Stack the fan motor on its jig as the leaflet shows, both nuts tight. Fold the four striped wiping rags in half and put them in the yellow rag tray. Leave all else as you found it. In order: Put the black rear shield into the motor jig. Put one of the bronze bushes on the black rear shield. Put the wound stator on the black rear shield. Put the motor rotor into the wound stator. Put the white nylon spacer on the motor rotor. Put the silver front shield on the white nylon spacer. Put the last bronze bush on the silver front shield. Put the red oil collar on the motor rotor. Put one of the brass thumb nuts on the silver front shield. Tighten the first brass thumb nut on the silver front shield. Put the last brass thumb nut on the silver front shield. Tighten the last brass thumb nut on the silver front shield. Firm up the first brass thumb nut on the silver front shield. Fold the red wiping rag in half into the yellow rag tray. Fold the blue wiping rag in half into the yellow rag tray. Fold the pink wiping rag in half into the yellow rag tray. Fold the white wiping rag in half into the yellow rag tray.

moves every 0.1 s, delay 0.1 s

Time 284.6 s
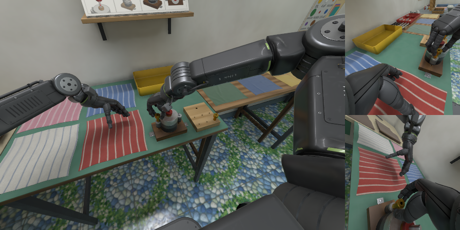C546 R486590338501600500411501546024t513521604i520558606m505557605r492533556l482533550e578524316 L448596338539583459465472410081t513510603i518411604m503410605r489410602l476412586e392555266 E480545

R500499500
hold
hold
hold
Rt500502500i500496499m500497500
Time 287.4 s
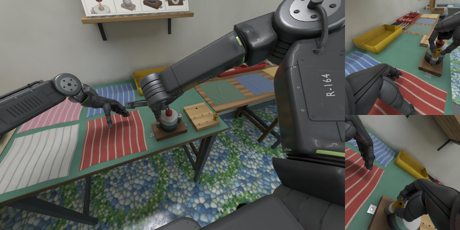C546 R486590338500600499497501600014t512525604i520552605m505551605r492534547l482535543e558515317 L448597338539582459465472410081t513510603i518411604m503410605r489410602l476412586e393555266 E480545

R501499500501540499500e449474480
R501499500500540500500
R501499500500539500500
R501499499500535500500e467497492
R501499499500530500500e469495490
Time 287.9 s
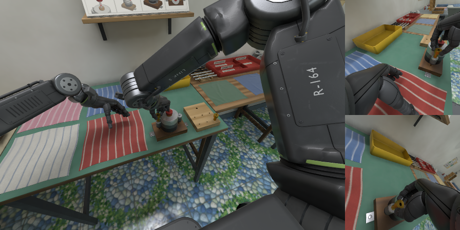C546 R487590339500600500548500588014t512524604i520551605m505551605r492535547l482535543e541506311 L448597338539582459465472410081t513510603i518411604m503410605r489410602l476412586e393555266 E480545

R500499499500520500500
hold
hold
hold
hold
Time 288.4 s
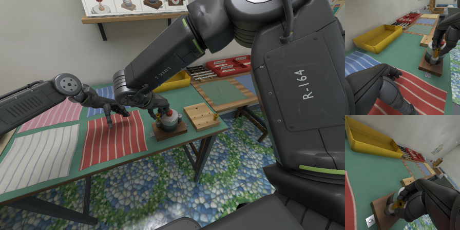C546 R487590339500600500566500576014t512524604i520551605m505551605r492535547l482535543e533505308 L448597338539582459465472410081t513510603i518411604m503410605r489410602l476412586e393555266 E480545

hold
Rt502509498i499496499m500496499
Rt500499500i500499500m500499500
Ri500501500m500501500
Rt500499500i500502500m500502500
Rt500499500i500502500m500502500
Rt500498500i500503500m500503500
Rt500497500
Rt500498500i500502500
Rt501500500i500502500m500503500r500499503l500499501
Rt501501500
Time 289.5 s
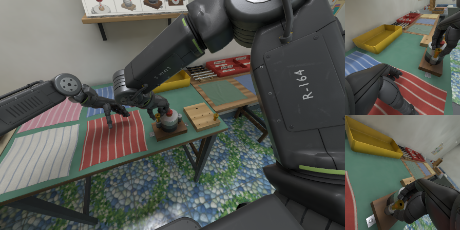C546 R486590339500600500566500575023t511520604i520556605m505555606r492535547l482535543e533505308 L448597338539582459465472410081t513510603i518411604m503410605r489410602l476412586e393555266 E480545

R501500499500495500500r500499503
R501500500500485500500l500500501
R501499500500471500500r500500502
R501499500500458500500l500500501e529494500
R501499499500449500500l501498503
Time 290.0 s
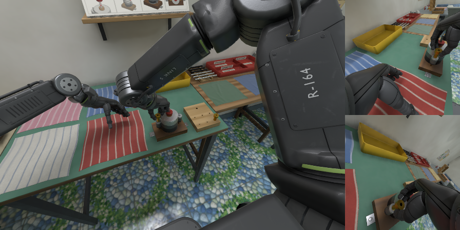C546 R487591339500600500551500586024t512521604i520557605m505558606r492534551l481534544e536504308 L448597338539582459465472410081t513510603i518411604m503410605r489410602l476412586e393555266 E480545

R501500498500444500500r500500502e555513514
R501499498500442500500l501499503e569532525
R501499498500441501500e573541525
R501499500501441501500r500500502e571546520
R501499500501441501500l500500502
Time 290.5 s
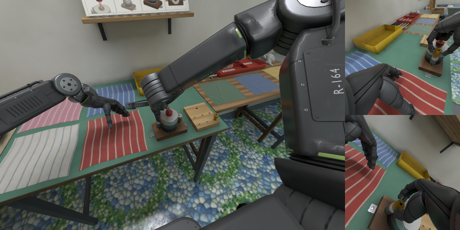C546 R486590338501600499479501598024t512520604i520557605m505558606r492534553l482533548e556509313 L448597338539582459465472410081t513510603i518411604m503410605r489410602l476412586e393555266 E480545

R501499499501441501500e553536505
R501499499500442501500r500500502e546534503
R501499500500445502500l500500501
R501499501500452502500
R501499501501464502500
